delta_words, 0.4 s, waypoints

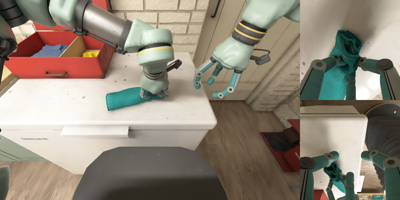R 186 276 304, -21 98 0, -49 -11 -87, 50, tips 0 -33 147, 29 17 147, -29 17 147. L 16 355 356, 3 93 37, 89 15 -44, 12, tips 0 15 144, 12 -7 144, -14 -5 143. Base. Head 0 48. Camera 401, 0 75 67, 100 0 0

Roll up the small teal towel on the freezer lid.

R right 0 open 1t500500500i500500500m500500500 L right 1 up 7 near 8 tipaway 18 close 4t500481489i475514480m526512482 B500500500
